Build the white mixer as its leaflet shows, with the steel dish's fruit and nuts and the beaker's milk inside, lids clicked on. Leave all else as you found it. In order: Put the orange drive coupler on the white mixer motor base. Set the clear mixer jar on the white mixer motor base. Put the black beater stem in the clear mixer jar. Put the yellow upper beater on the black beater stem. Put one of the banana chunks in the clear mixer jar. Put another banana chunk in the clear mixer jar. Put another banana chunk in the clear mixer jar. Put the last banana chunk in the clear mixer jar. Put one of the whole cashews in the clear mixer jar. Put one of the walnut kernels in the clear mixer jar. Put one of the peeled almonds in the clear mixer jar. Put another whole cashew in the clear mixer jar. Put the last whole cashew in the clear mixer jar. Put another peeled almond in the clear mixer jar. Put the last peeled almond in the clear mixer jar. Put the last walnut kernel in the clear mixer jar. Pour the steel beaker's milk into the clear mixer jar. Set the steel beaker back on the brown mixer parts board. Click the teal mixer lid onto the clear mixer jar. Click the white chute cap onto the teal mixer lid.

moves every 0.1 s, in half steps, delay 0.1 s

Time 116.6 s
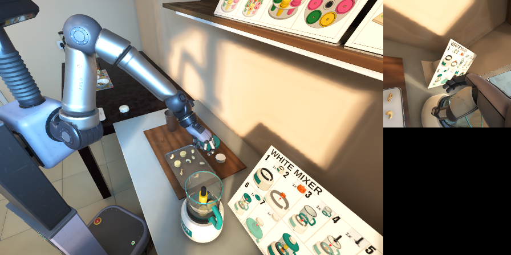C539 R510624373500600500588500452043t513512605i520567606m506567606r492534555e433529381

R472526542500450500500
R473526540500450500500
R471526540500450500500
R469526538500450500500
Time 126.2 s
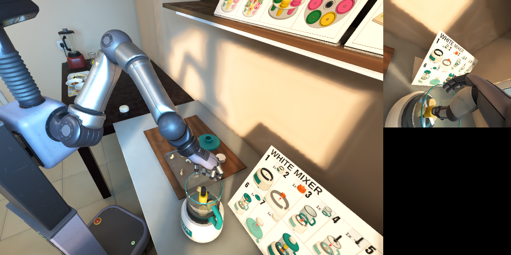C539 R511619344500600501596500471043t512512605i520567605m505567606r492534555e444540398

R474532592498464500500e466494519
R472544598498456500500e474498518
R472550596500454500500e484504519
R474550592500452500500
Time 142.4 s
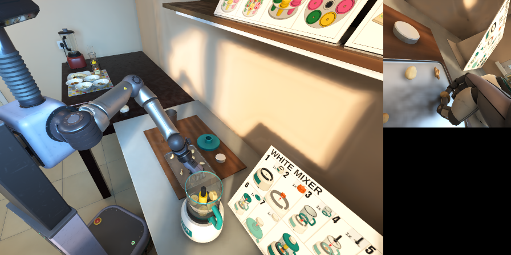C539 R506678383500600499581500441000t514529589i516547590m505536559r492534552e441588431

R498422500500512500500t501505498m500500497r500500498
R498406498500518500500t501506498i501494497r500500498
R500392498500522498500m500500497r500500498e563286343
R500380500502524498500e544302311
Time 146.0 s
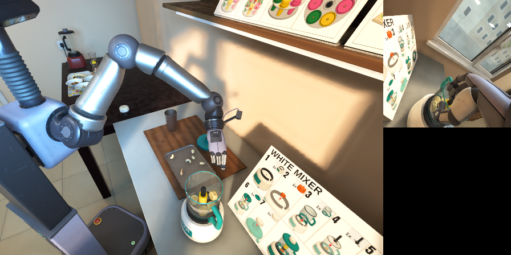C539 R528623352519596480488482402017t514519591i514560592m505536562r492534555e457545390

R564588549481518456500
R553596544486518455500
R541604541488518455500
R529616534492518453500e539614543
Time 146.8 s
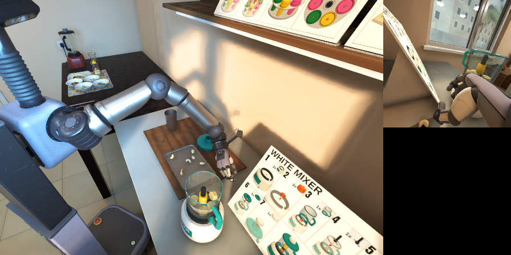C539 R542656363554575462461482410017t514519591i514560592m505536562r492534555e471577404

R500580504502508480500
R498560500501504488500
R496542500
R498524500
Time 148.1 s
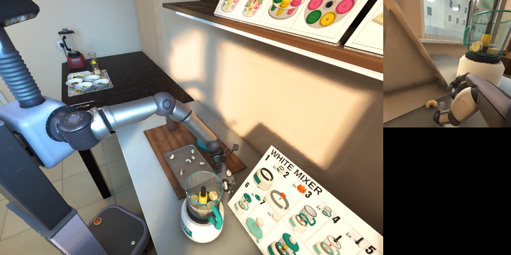C539 R545674362562568461456490411019t513518591i514561592m505536562r492534555e474596402

R525542484505496490500
R521538486
R517530489
R511520491
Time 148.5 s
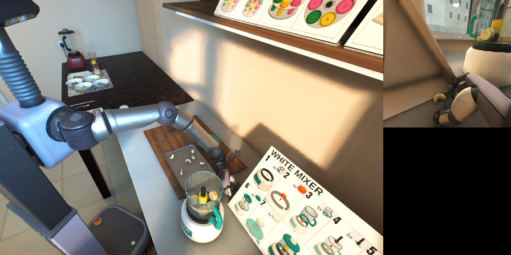C539 R548680360565566463456493410019t514518591i514561592m505536562r492534555e475602400

R506512495500500498500e508518481
Re505510486
hold
hold
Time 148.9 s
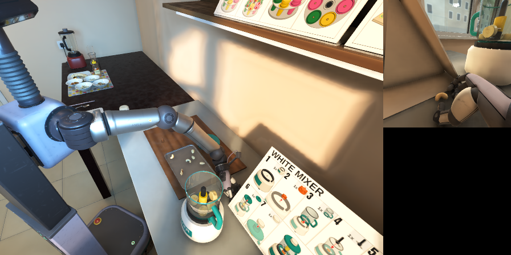C539 R549681360565566463456493410019t514518591i514561592m505536562r492533555e477605397

Ri500501499
hold
R502506496504502504500t500502499i500498499
R502504496509506519500t501504499i501495499m500500498r500501499
R502504496512512529500t501507499i501493499m500500497r500500497
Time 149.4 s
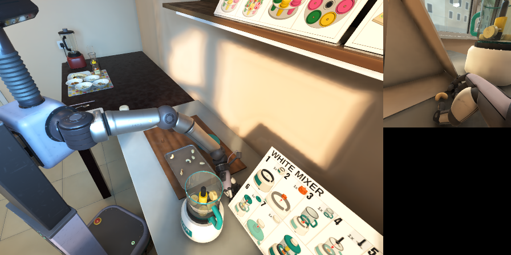C539 R549682360562569463455492411016t514519590i514559591m505536562r492534555e477605395

R502504494515514535500t501506499
R502502494514512529500t500505499i500496499m500500497r500500498
Rt499496501i499504502m500500503r500500503
R498500498505502508500
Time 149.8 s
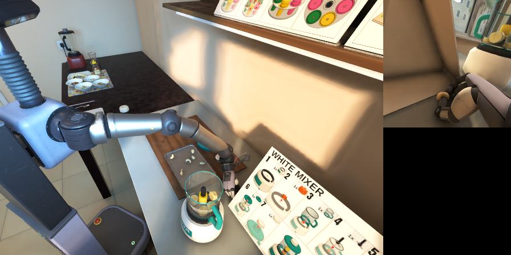C539 R549683359546581465451490414009t515525589i515555590m505536559r492534553e480607388

Rt499493502
Rt499494502
R500500502t499494502
Rt498495502
Rt498495501
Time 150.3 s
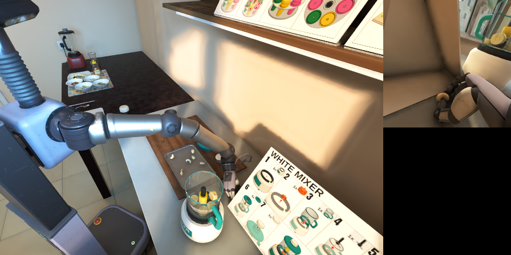C539 R549682359545582466451491414015t515520590i514559592m505536563r492534556e480607388

Rt499500501i501496500
Rt499502501i501495500
R498502502498498500500i501494500
R498502500498496500500t499503500i500495499
Rt499503500i500495500
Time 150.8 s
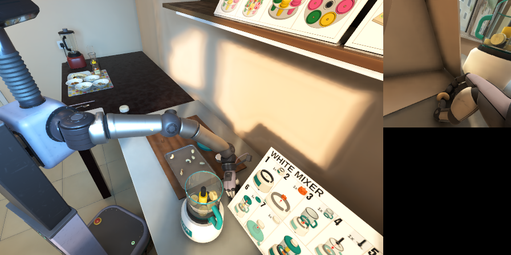C539 R550682359545582466451491413011t515522590i515554592m505536563r492534556e480607388

R496502498500496500500t499503500i500495500
R496500498500496500500t499503500i501495500
Rt499504501i501495500
Ri501495500
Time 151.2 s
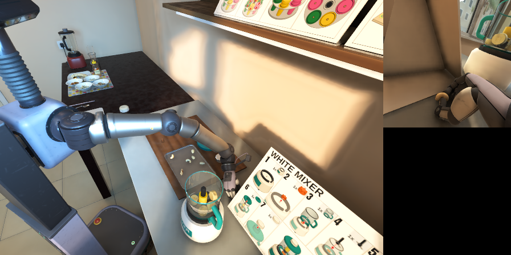C539 R549683359546582467453491412004t516525590i515548592m505536563r492534556e480606388

Rt499500500i500499499
Rt499502498i500497497m500500499r500500499
Rt500505497i501495496m500500497r500500497
hold
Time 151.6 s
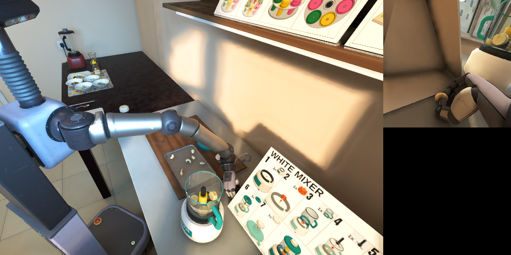C539 R550683359546582467454491412003t516526590i516546592m505536563r492534556e480605388

R494494503i501495498m500500497
R487486511t499502500i500497499m500500497r500500498
R482470519r500500498
R476452522i500498499m500500498
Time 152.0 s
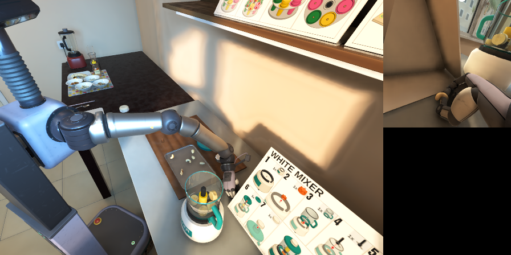C539 R549682359546582467453491412002t515527589i516546592m505537559r492534552e480604389

R476430524500498502500r500501499
R476408522504496504500t501502500
R477386516505492510500
R473372512511488515500t501502499
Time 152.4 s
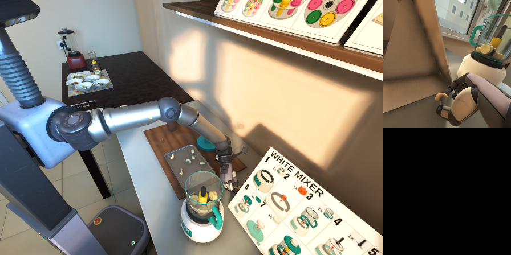C539 R545670364546583469455491411002t515526590i516546592m505537557r492535551e479585392

R469364506512484521500t501504499i501496499e469358467
R466362497514482525500i501496498m500500499r500500499e462364455
R465362485514480527500t500505499i501495498e455374440
R460366473516480529500t500505498m500501498r500501498e450384426
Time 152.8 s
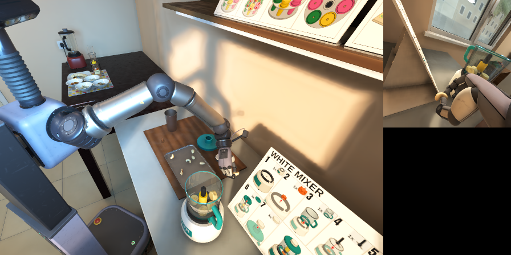C539 R541651365539589477463493407002t515527590i516546592m505537557r492535550e475567388

R457374456515478531500e445396417
R451382442515478533500i501495497e441410415
R446394427513478533500e435422431
R439408415511478533500e431432454
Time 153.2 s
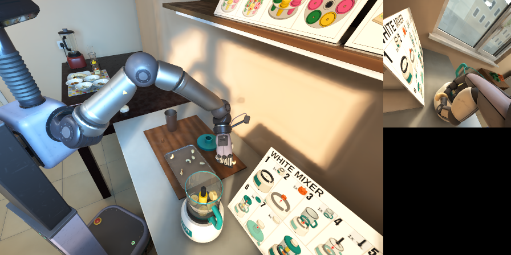C539 R533628358523597491478497402002t515528590i516546592m505538555r492536549e463545372

R433430406510480531500e434442479
R428454402508482527500e442456493
R433484410506484523500e459472505
R444512425503488516500e480486502
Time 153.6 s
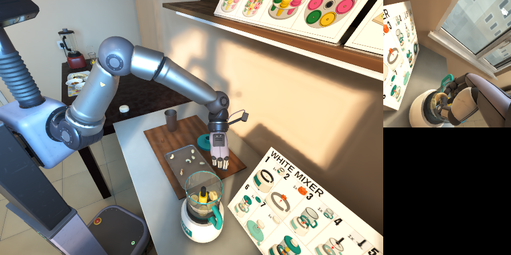C539 R523618345508600498489499401002t515528590i516546592m505538555r492536549e454538369

R460540449501492512500e504502500
R476568470e526516500
R489578487t501503499i500496498e538526505
R496572498t501502499m500500501r500500501e538528507
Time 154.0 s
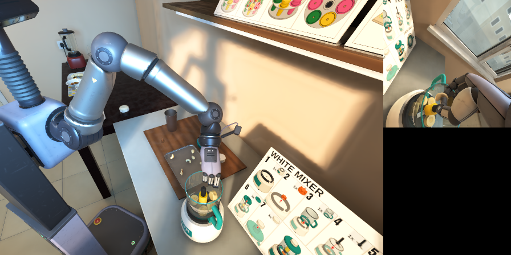C539 R515625334500600501494501400002t515528590i516546592m505538555r492536549e455538369

R498554502m500499502r500499501e528524506
R498532502r500499502e518516503
hold
hold
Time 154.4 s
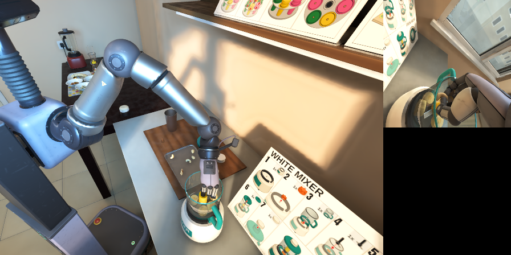C539 R515633334500600500494500400002t515527590i516545592m506537556r492535550e458541370

hold
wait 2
Rt500502500i500497499
R498492502t500501500i500499500
R498476502t500499500i500501500
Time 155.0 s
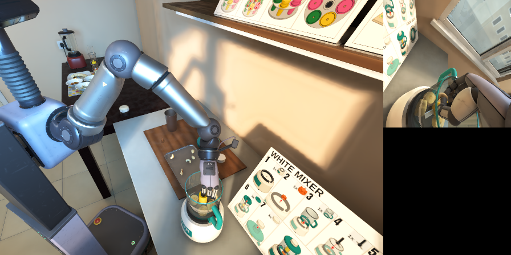C539 R515634334500600500494500400002t515527590i515546593m506537556r492535551e458541370

R498454502t500498499i500502499
R498430502t500496500i500503499
R497418508500498500500t500495501i500504500
R498420530500494500500t499493501i499511500m500500502r500499502e459472505
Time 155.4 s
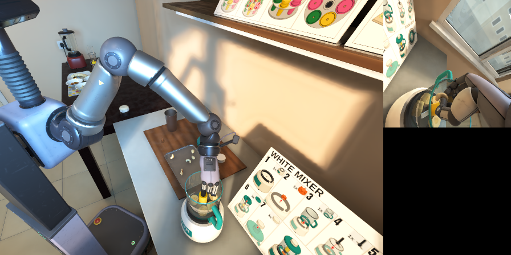C539 R515628334500600500495500400005t515524590i515548592m506537557r492535551e455539369

R498434554500490500500t499497500m500500504r500499503e462476519
R497452584500486500500i499507499m500500504r500499504e467482533
R497472606500482500500m500500503r500500503e473488540
R497502616500478500500m500500502e484498545
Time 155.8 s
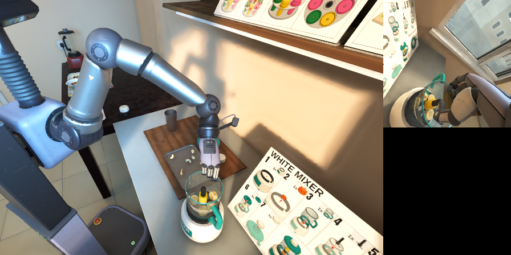C539 R515616341500600500499500400016t514519590i514558592m505536560r492534554e448535372

R497530614500474500500e496506548
R497560606500472500500e510516549
R496582596500470500500e522524552
R497600586500470500500e530532555
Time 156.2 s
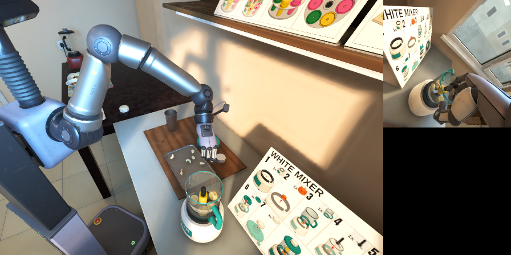C539 R515619360500600500513500401016t514520590i514559592m505536562r492534555e447535380

R496608576500468500500e535540557
R496614570502470500500e537550561
R497616564502470500500
R497616560502472500500
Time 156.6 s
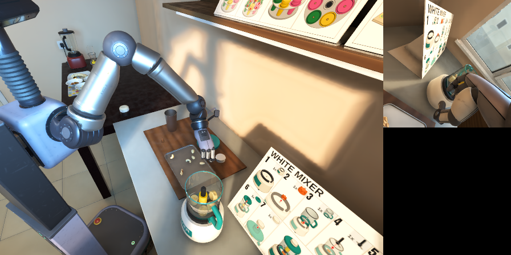C539 R515639375500600500532500405016t514520590i514559592m505536562r492534555e454544392

R497612556502474500500
R498604550500478500500
R497596542500482500500e521570558
R495582532500488500500e516566551
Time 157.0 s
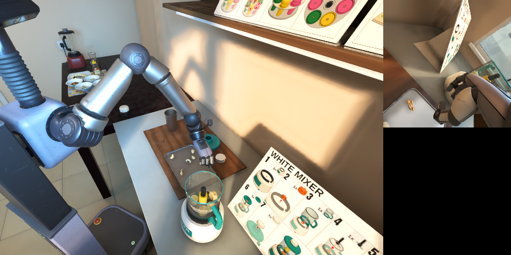C539 R515656383500600500544500410016t514520590i514559592m505536562r492534555e458552400

R496570522502490498500
R497552512
R498538506
R498522502500500500500
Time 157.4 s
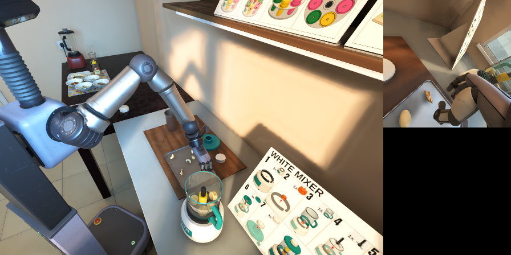C539 R515669387500600500550500413016t514520590i514559592m505536562r492534555e461562407

R498512500
hold
hold
hold
